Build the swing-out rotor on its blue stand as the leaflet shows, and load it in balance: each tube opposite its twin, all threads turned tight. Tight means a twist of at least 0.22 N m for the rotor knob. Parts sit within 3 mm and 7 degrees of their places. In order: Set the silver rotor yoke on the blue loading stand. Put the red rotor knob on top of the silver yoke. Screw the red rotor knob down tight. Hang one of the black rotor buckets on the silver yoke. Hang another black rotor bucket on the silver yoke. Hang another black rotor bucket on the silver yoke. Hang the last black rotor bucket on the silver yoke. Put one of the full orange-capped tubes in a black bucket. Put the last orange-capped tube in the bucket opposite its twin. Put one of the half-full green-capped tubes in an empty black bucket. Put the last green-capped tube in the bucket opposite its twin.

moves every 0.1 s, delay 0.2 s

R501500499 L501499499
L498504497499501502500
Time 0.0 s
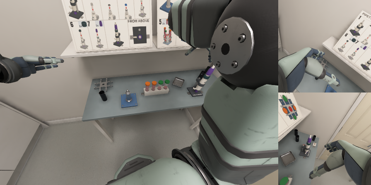C549 R565555349508591540597502476080t513490603i518589604m503590605r489590602e524507267 L422549328563533570577470444081t513510603i518411604m503411605r489410602e382540221 E479550

L492511495498503504500
L484520492497506506500
L477527488496509509500
L474532486495510511500
L473534486495510512500
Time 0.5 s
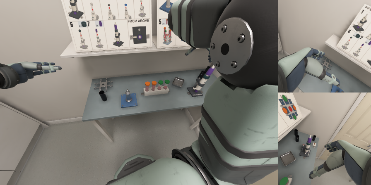C549 R565555349508592540597502476080t513490603i518589604m503590605r489590602e524507267 L416556325565541564575473440081t513510603i518411604m503411605r489410602e380543219 E479550

L473534486496510512500
L474535486496511512500
L474535486496511513500
L474534487496510513500
L474534486497510513500
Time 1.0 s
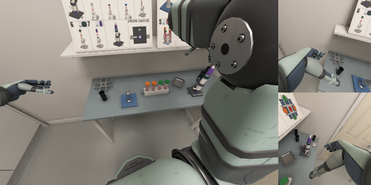C549 R565555349508592540597502476080t513490603i518589604m503590605r489590602e524507267 L401576317565560546567484427081t513510603i518411604m503411605r489410602e375555210 E479550

L474535486498511513500
L475534486498510513500
L476532487498510512500
L480527489499508510500
L486520492499506508500
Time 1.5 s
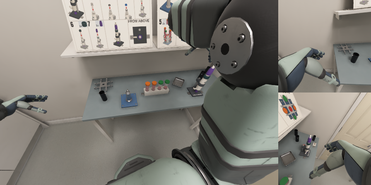C549 R565555349508592540597502476080t513490603i518589604m503590605r489590602e524507267 L386596309556577531554494416081t513510603i518411604m503411605r489410602e374564205 E479550

L493510495499503505500
L498502498500501502500
hold
L502499499
hold
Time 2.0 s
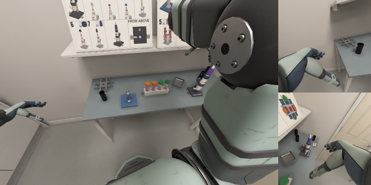C549 R565555349508592540597502476080t513490603i518589604m503590605r489590602e524507267 L380604306551582525547498412081t513510603i518411604m503411605r489410602e374567203 E479550

hold
hold
hold
L502498499
hold
L502498499
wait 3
Lr500502500
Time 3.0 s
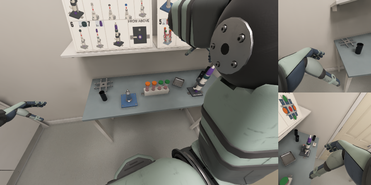C549 R565555349508592540597502476080t513490603i518589604m503590605r489590602e524507267 L380604306551582525547498412081t513510603i518411604m503411605r489410602e374567203 E479550

Li501500500m501500500r500521501
Li502500500r501546487
Lm502500500r502549465
Lr502532455
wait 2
Lr500500496
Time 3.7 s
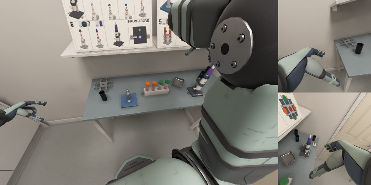C549 R565555349508592540597502476080t513490603i518589604m503590605r489590602e524507267 L380604306551582525547498412081t513510603i520411604m505411605r491465570e374567203 E479550

B501499499
B504493495
B509481489
B514469481
B519459474
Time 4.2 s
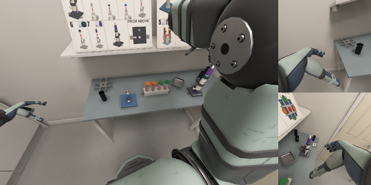C549 R565554349508591540597502476080t513490603i518589604m503590605r489590602e525507268 L380604306551582526547498412081t513511603i520411604m505411605r492467556e375568204 E479550

B523451469
B524447467
B524446467
B524447467
B522452470
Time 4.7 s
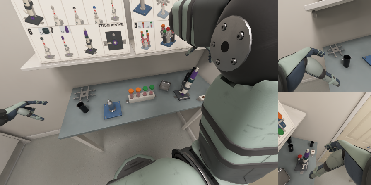C549 R566555350507592539597502476080t513490603i518589604m503590605r489590602e527507270 L381604306551582525547498412081t513511603i520411604m505411605r492467556e376567207 E479550

B519460474
B514471481
B509482488
hold
hold
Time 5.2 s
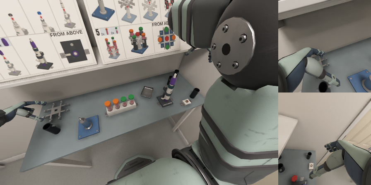C550 R565555349507592539597502476080t513490603i518589604m503590605r489590602e523507265 L380604305551583525547498412081t513511603i520411604m505411605r492467556e372567201 E479550

hold
hold
hold
hold
L502499500
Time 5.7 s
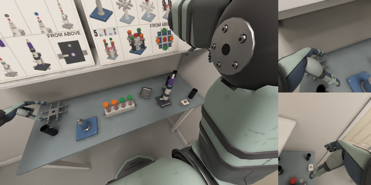C549 R565554349508591540597502476080t513490603i518589604m503590605r489590602e525507268 L380604306551582526547498412081t513511603i520411604m505411605r492467556e374568204 E479550

hold
hold
hold
L493503503t500498501i500505501m500502500
L483509507t500495501m500505500
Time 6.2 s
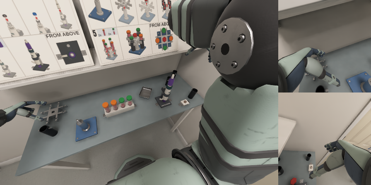C549 R565555349508591540597502476080t513490603i518589604m503590605r489590602e524507267 L380604306551582525547498412081t513511603i520411604m505411605r492467556e374567203 E479550

L475517511t500496501m500505500
L470524514t500497501m500501500
L469528516500500501500m500502500
L469529517500501502500m500501500
L471529517500502502500
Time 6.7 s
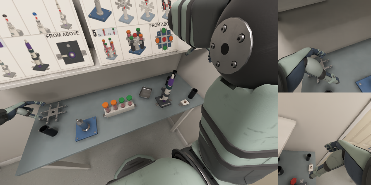C549 R565555349508592540597502476080t513490603i518589604m503590605r489590602e524507267 L369611311551582525547497412078t513506604i520416605m505415605r492467556e373566209 E479550

L471529517500503503500
L471529516501503503500
L473527515501503503500
L481520511500502502500
L489512506500501502500
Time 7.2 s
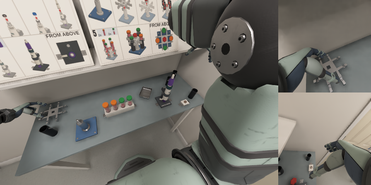C549 R565555349508591540597502476080t513490603i518589604m503590605r489590602e524507267 L352629320550584522543499410077t513505605i520416605m505416605r492467556e374568228 E479550

L494507503
L497503501
hold
hold
L501499499
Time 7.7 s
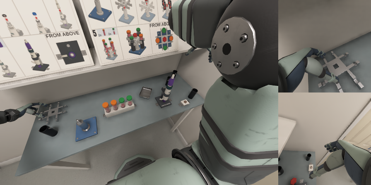C549 R565555349508591540597502476080t513490603i518589604m503590605r489590602e524507267 L345636324548585521540500408077t513505605i520416605m505416605r492467556e376574238 E479550

L501499499
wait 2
L507505501
L512512502i500502500m500502500
L513516503t500499500i500501500m500501500
L512517504t500491502i500505501m500505500r500500498
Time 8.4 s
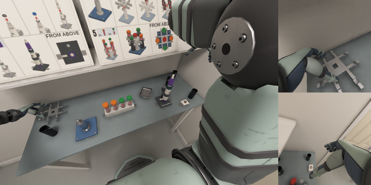C549 R565555349508592540597502476080t513490603i518589604m503590605r489590602e524507267 L347638325548585521540500409077t513505605i520416605m505416605r492467556e376574238 E479550

L511515503t500499500i500502500m500503500r500500499
L508509502t500497499i500505500m500505500
L505504501t500496498i500507499m500507500r500500501
Lt500492499i500509500m500510500
Lt500491500i500504500m500505500
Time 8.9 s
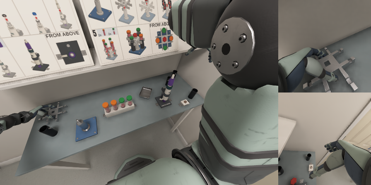C549 R565555349508592540597502476080t513490603i518589604m503590605r489590602e524507267 L352646327548585521541500409066t513500605i519422606m505422605r492467555e376578239 E479550

Lt500495500i500498500m500499500
Lt500490500i500504500m500504499r500500499
L501496499t501479498i500511499m500511498r500500498
L502493500t501471495i499516499m500516497r500500497
L507486500
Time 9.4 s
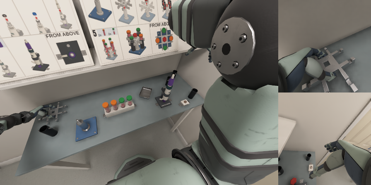C549 R565555349508591540597502476080t513490603i518589604m503590605r489590602e524507267 L352646327548585521540500409055t513494605i520426605m505426605r492466555e376578239 E479550

L514480500t503470495i499516499m499516497r500500498
L528475500r500500498
L540473499t504470494r500500498e496486481
L546472496500501500500e496488478
L545473492500502500500r500500498e498487481
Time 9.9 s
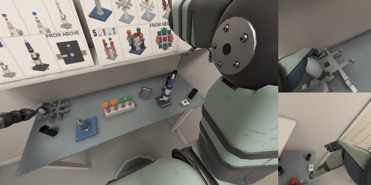C550 R565554349508592540597502476080t513490603i518589604m503590605r489590602e524507267 L358640327548585521541500409053t512494605i520428605m505428605r492466552e375572234 E479550

L544471489
L541471484500502499500
L538469480r500499498
L537469476500502499500
L535470472
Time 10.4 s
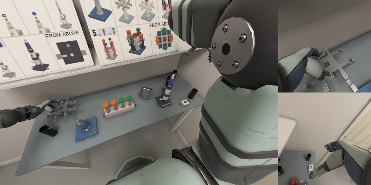C549 R565555349508592540597502476080t513490603i518589604m503590605r489590602e524507267 L384623321549585520538500408053t513493605i519428605m505428605r492466549e373565220 E479550

L531474471500502500500
L522482477r500499499
L514490484
L509494490
L505496494
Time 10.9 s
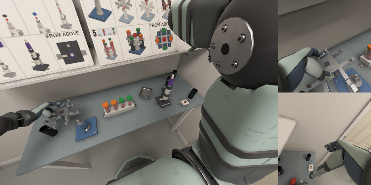C549 R565554349508591540597502476080t513490603i518589604m503590605r489590602e524507267 L399611307549585520536501407053t513493605i519428605m505428605r492465547e373566207 E479550

L503498497
hold
hold
L501498499
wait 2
L512497497
L523497494
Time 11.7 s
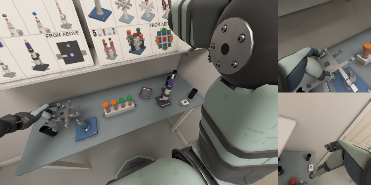C549 R565555349508592540597502476080t513490603i518589604m503590605r489590602e524507267 L401610305549585519536500407053t513493605i519428605m505428605r492464547e374567204 E479550

L531497491499500501500
L534500490
L527507493499500501500
L517513495
L508514497
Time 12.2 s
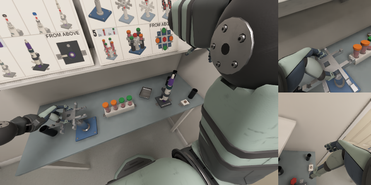C549 R565555349508592540597502476080t513490603i518589604m503590605r489590602e524507267 L412610302549585519536500407053t513493605i519428605m505428605r492464547e374566205 E479550

L502512499
L500510499
L501508499t502473496i499514499m501513498r500499500
L501507499t501477497i499512499m501511498
L501508500t501484499i500508500m500508499
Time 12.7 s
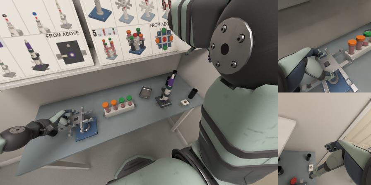C549 R565555349508592540597502476080t513490603i518589604m503590605r489590602e524507267 L417618301548586518536499407053t513493605i519428605m505428605r492464547e373567206 E479550

L501507500t500495500i500503500m499503500
L501505499t501500500i500499500m499500500r500501500
Lt501500500m500499500
Lt501493500i500502500m500503500r500502508
Lt500484499i500508500m500508499r500502507
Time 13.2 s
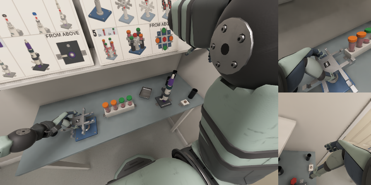C549 R565555349508592540597502476080t513490603i518589604m503590605r489590602e524507267 L417622301548586518536499407056t512496605i519427605m505427605r492464547e373568207 E479550

Lt501474497i500513499m500513498r500500503
Lt501470495i499515499m500515497r500500498 E501498
Lm500514497 E511483
Lm500514497r500500498 E525461
Lt502471495r500500498 E535444
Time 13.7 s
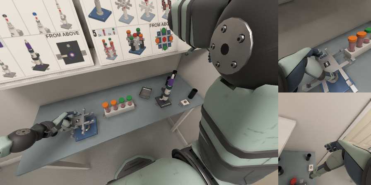C549 R565555349508592540597502476080t513490603i518589604m503590605r489590602e524507267 L416622301548586518536499407054t512494605i520428605m505428605r492466552e373568207 E479549

Lr500500498 E534446
hold
hold
Lr500499499
hold
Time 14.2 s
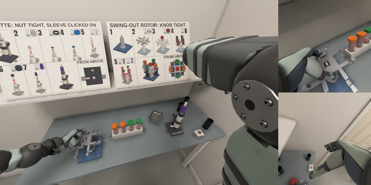C536 R581559336513592538593502462080t513490603i518589604m503590605r489590602e529512261 L428627310550586511522499402053t512494605i520428605m505428605r492466549e371573223 E487536

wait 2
Lr500499499
hold
Rr500496501
Ri501500500m501500500r500476499
Ri502500500r501450481
Rm502500500r502451459
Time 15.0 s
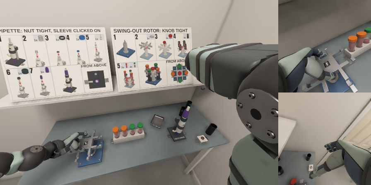C535 R583560335514592538592502461080t513490603i518589604m503590605r489587603e529513260 L429627311551586510521499402053t512494605i520428605m505428605r492464547e371574225 E488535

Rr503473456
hold
Rr500499492
Rr500500498
R503503501500498500500t500503501i500495501m500497500e497501501 Lt501482499i500509500m500509499
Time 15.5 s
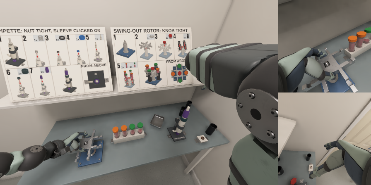C535 R583560335514592538592502461080t513489603i520589604m505590605r492534557e529513260 L429627311551586510521499402053t512494605i520428605m505428605r492464547e371574225 E488535

R506510506501493500500t500506501i500491501m500494500e495501500 L501500499t500497500i500502500m500502500
R509518510502489499500t500509501i500489501m500491500e498500500 L502499499t500501500i500499500m500499500
R511525513502485499500t500510500i500490500m500490500e505499501 L502495499
R512528514502482500500t500510500i500496500m500489500e512498503 L502489499t500501500i500499500m500499500
R511528513503481501500t500505500i500496500m500495500e516497504 L502482499i500499500m500499500
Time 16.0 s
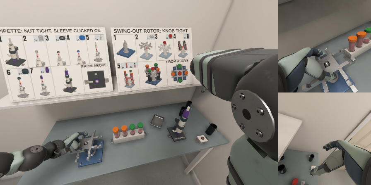C535 R585566339510591541596501473070t513497605i520578606m505582605r492534556e528513260 L429627311551586510521499402057t512496605i520426605m505426605r492464547e371574225 E488535

R509527512503481500500t500505500i500497500m500495500e520497505 L500475500500498500500t500503500i500496500m500496500
R508526511503482500500t500507500i500497500r500500499 L497466503501492499500t500507500i500493500m500493500r500501503
R507526511502482500500t500501500i500501500m500499500e522499508 L495459506501486497500i500494500r500501504
R507525510502482500500t500503500i500499500m500498500e514502512 L497455507501483496500r500501504
R506524509502482500500t500499500m500499500e509504515 L501454507501482497500r500501505
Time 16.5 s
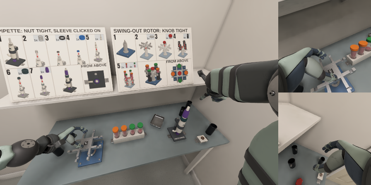C535 R589581347494589545600502509052t513508604i520572606m505572605r492534555e538511262 L427614312551585515529500404068t512501605i520421606m505421606r492465548e371570224 E488535

R505524508502481501500e510505518 L505452503501482497500r500501504e511467514
R505523508502481501500e512506521 L511453499502483497500r500501503
R505522508502482501500e514508522 L518455496502482497500r500500502
R504522507502482501500e517510524 L524457494502482497500
R503521507502481501500e524510521 L531462494502482497500
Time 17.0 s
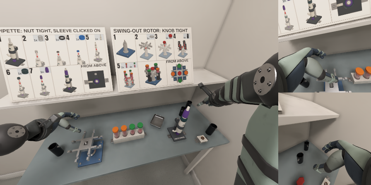C535 R591595352478587543590501543051t513507605i520572605m505572605r492534555e545513271 L429588315547581535559500419072t512503605i520419605m505419605r492466555e376554229 E488535

R502520507502481502500e533510516 L534469494502483497500
R502520507502482502500 L530478495502487498500
R501519506502482501500 L522486497502491499500e532473503
R499518506502481501500 L510494498e518486499
R497517505501481501500 L501499498500499499500
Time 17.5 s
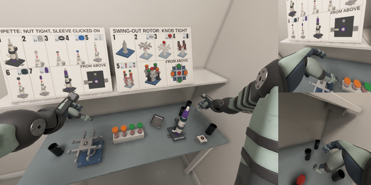C535 R591607357461585536569501572052t513507605i520572605m505572605r492534555e559519281 L444571313537577551580500440072t512503605i520419605m505419605r492466556e395527236 E488535

R497516505501482501500
R496516504501482502500
R497517503501481502500
R497516502501481502500 L500499499
R496516502500482502500e525525507
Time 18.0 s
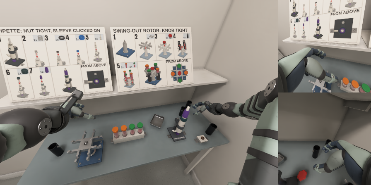C535 R589616359449583521539501592052t513507605i520572605m505572605r492534555e577529286 L446570313537577552582500442072t512503605i520419605m505419605r492466556e400524235 E488535

R494516501500482501500e523526507
R493516500501482502500
R493517500501481502500
R493518499500481502500
R493519498500482502500
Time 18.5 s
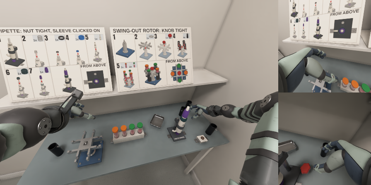C535 R586626360442581502504500600052t513507605i520572605m505572605r492534555e590543290 L445570313537577552582500442072t512503605i520419605m505419605r492466556e400524235 E488535

R492519498500482502500
R492517497500483502500
R494514497500486501500
R496510497500490501500
R497506497500494501500
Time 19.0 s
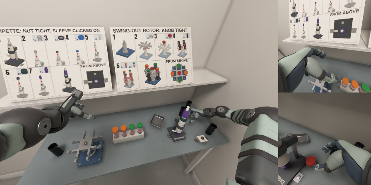C535 R583636359442579482470500595052t513507605i520572605m505572605r492534555e597562295 L445570313537577552582500442072t512503605i520419605m505419605r492466556e400524235 E488535

R498502498500497500500
R498500498500499500500
hold
R499499499
hold
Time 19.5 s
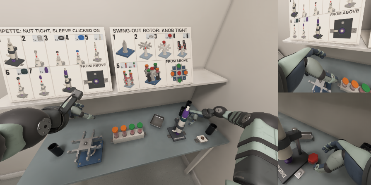C535 R582639359443579477462500592052t513507605i520572605m505572605r492534555e598569296 L445570313537577552582500442072t512503605i520419605m505419605r492466556e400524235 E488535

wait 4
R498498498 L498500498
L497500498
R498498498
hold
hold
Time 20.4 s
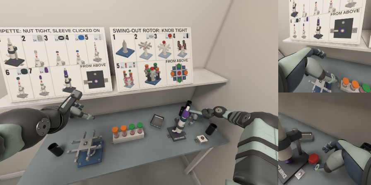C535 R582639358443579477462500593052t513507605i520572605m505572605r492534555e598569296 L445570313537577552582500442072t512503605i520419605m505419605r492466556e400524235 E488535

R498500498
R492507496t500501500
R486514493t500505500i500498500m500497500
R485516493t500501500i500499500m500499500
R487514494t500503500i500496500m500496500
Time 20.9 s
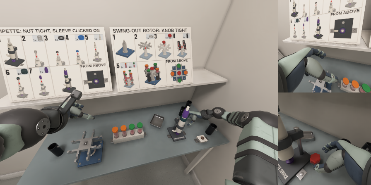C535 R580640358443579477462500593051t513507605i520572605m505572605r492534555e597568297 L445570313537577552582500442072t512503605i520419605m505419605r492466556e399524235 E488535

R493508496t500506500i500493500m500493500
R498502498t500509500i500491500m500490500
Rt500504500i500495500m500495500
Rt500504500i500495500m500496500
R499498499t500501500i500498500
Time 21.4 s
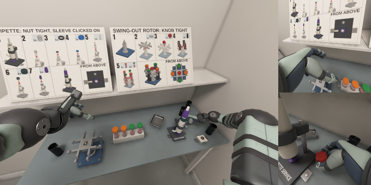C535 R575647356443579477462500593036t513515605i519564606m505564605r492534555e595568299 L445570313537577552582500442072t512503605i520419605m505419605r492466556e400524235 E488535

R499496499t500508499i500496499m500496499r500500499
R500493499t501515496i500494498m500493497r500500497
R502486497t501517496i499493498m500492497
R506479494t501517495i499491498m500491497r500500498
R512472485t501517496r500500498
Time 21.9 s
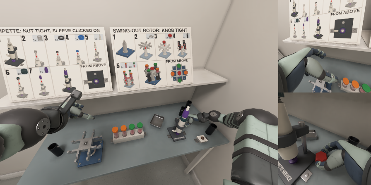C535 R576645356443579477462500593030t513518604i520560605m505560605r492534553e595567299 L445570313537577552582500442072t512503605i520419605m505419605r492466556e400524235 E488535

R516467476r500500498
R514464469500501500500r500500498
R510463466t501515497i499492499m499492498r500500498
R504463465t501517496m499491498r500500498
R499463465500500500500i499491498r500501498e492462476
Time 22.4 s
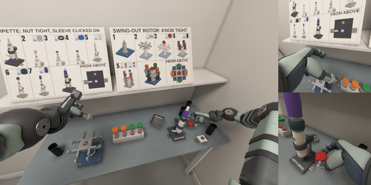C535 R582628344443579478463500593029t513518604i520560605m506560605r492534550e596553291 L445570313537577552582500442072t512503605i520419605m505419605r492466556e399524235 E488535

R494464465t502516496e488462475
R491463465499501500500t501515496i499492498m500493497e483465477
R491463467t501514497i500493499m500493498r500501499
R493463468t501514497i500494499m500494498
R496466471t501515497i499493499m500493498
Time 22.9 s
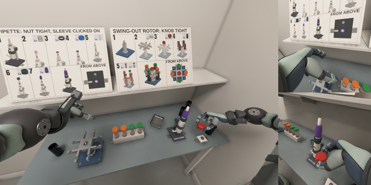C535 R581609326442579478465500594029t513517604i519560605m505559605r492535548e590532279 L445571313537577552582500442072t512503605i520419605m505419605r492466556e399524235 E488535

R499472476
R500481484t501512498i499494499m500495499r499501500
R500490491t500509499i500496499m500496499
R500495496
Rt500508499
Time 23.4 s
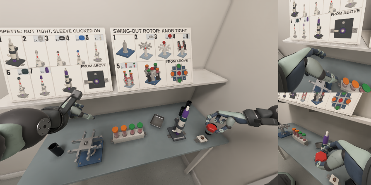C535 R580595314442579478465500594030t513517604i519560606m505560605r492536547e583521267 L445570313537577552582500442072t512503605i520419605m505419605r492466556e400524235 E488535

Rm500496499
Ri500497499m500497499
Rr501499501
Rt501508499
R500500499t501509498
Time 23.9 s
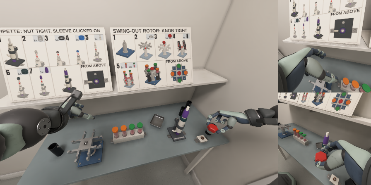C535 R580593313442578478464500593030t513517605i520560605m505560605r491536547e583521266 L445571313537577552582500442072t512503605i520419605m505419605r492466556e400524235 E488535

Rt501510498i499495500m500495499
Ri499495499r500501499
Rt501511498i499494499m500494498
Rt501510498
Rm500495498
